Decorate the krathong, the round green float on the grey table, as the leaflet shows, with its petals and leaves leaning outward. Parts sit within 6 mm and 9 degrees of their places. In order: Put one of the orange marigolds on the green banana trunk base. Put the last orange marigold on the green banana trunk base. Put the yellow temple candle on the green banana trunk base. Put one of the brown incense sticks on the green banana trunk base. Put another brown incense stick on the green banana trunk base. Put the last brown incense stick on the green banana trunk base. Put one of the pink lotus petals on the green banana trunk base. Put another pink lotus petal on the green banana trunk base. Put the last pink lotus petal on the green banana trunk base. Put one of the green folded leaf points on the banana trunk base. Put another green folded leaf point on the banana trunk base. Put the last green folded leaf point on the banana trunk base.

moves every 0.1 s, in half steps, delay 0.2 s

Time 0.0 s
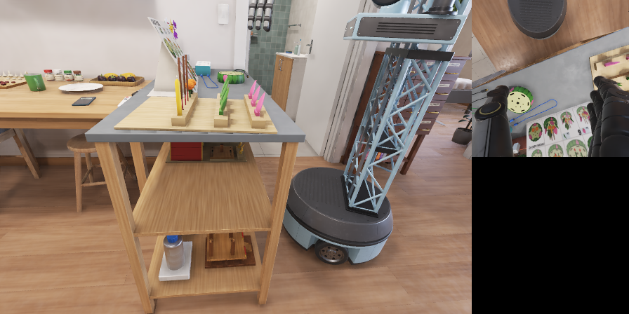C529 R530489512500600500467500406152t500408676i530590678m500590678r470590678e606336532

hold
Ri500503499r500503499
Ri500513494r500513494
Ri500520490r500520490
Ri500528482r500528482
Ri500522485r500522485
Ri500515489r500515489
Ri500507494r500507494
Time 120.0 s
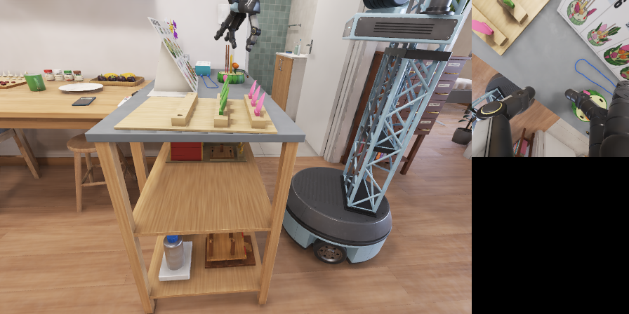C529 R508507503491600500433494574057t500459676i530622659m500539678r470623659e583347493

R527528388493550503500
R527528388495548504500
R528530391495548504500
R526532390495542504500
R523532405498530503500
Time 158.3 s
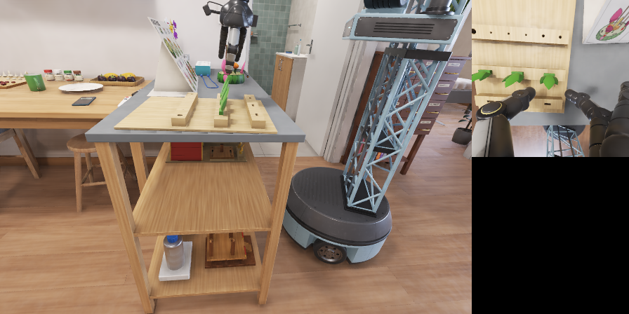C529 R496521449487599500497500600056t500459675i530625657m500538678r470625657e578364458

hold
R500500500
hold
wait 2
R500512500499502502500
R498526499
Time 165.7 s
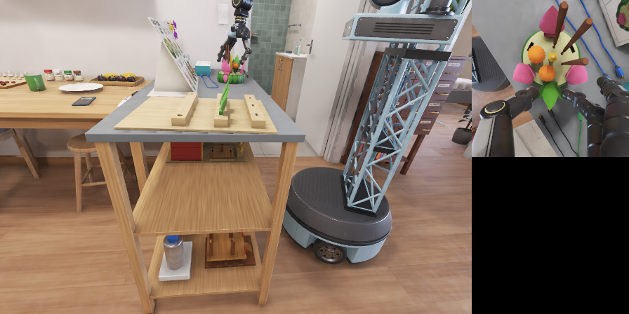C529 R505530582494599486410501543043t500465676i530595676m500531678r470595676e566367556

R500506500
hold
R500502500
hold
hold
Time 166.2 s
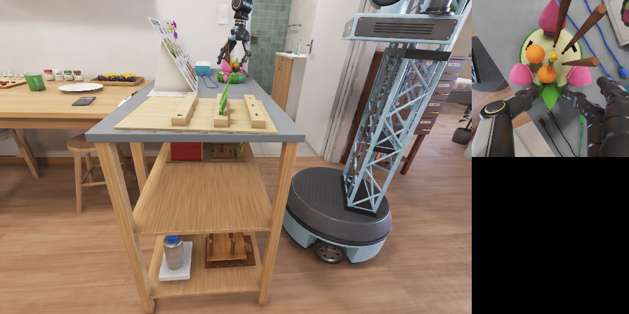C529 R505532582494599486410501543043t500465676i530595676m500531678r470595676e565369557

Rt500508498m500487497r500499500
Rt500503499m500495499r500499500
Rt500499500m500501500r500501500
Rr500501500
Rt500499500m500501500
Rt500499500
Rt500497500i500502499m500503500r500502499
Rt500496500m500504500
hold
Rt500499500i500513494r500513493
R502498501i500520489r500517490
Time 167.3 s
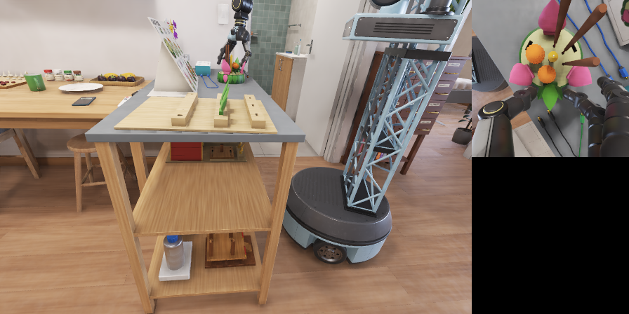C529 R505532582494599486410501543050t500462676i530596675m500535678r470597676e565369557

R501488503i500517490r500516490
R502474504i500516489r500515489
R503448509i500511491r500512491
R507426512t500498500i500508493m500502500r500509493
R507400507500502500500i500503497r500505496
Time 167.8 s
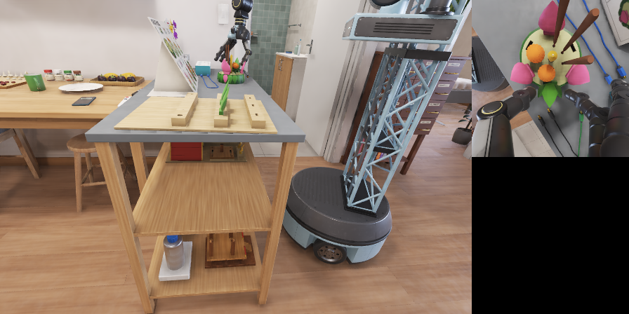C529 R505530582494599486410500543053t500461676i530616664m500537678r470615665e566368557

R508384491500504500500i500503497
R507384461500510500500i500503497
R505398428500516500500i500503497
R501424402499522497500i500503497
R499446384499524497500i500507494
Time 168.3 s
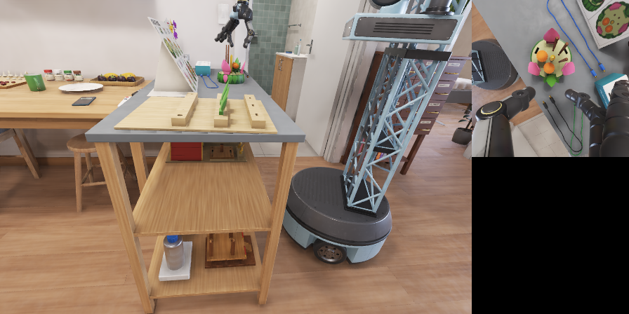C529 R507505581492599487411499547057t500459675i530619662m500539678r470625657e579353548

R497466375498526499500i500507494
R497478372500526500500
R498490371500526500500
R495498367500526500500
R494504369498526499500
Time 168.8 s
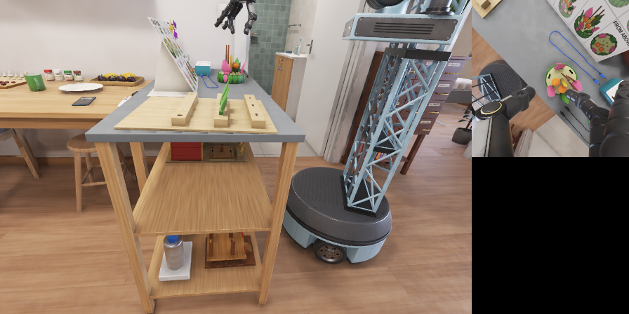C529 R507492553490599489424499565057t500459675i530624658m500539678r470625657e589343528

R496508370498524499500
R496514370500524500500e497502428
R496516370500526500500
R494520369500526500500
R494524369500526500500
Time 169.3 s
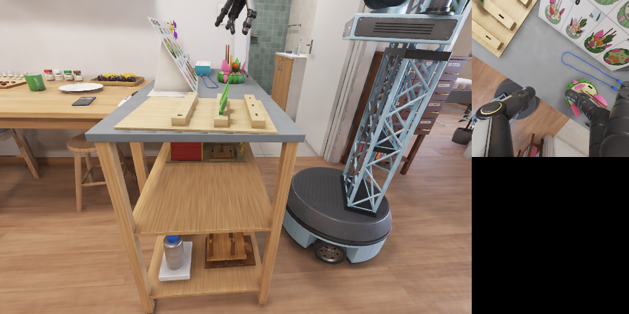C529 R505493519488599492440500580057t500459675i530625657m500539678r470625657e591341511

R494526373500526500500
R494526373500526500500
R494530373500526500500
R494532373499526502500
R494534373499526502500
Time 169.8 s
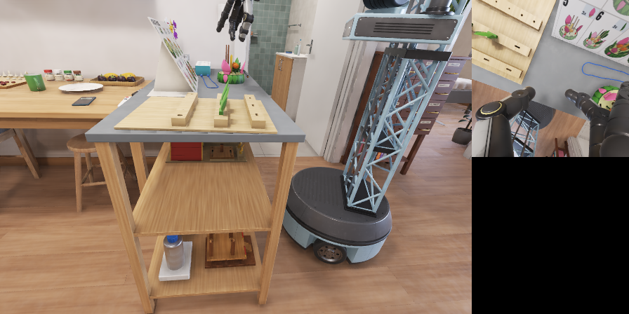C529 R502499486487599495461500592057t500459675i530625657m500539678r470625657e588345491

R495534374500524500500
R493536375500524500500
R493538375499524502500
R493540382501522503500
R494540390501516503500
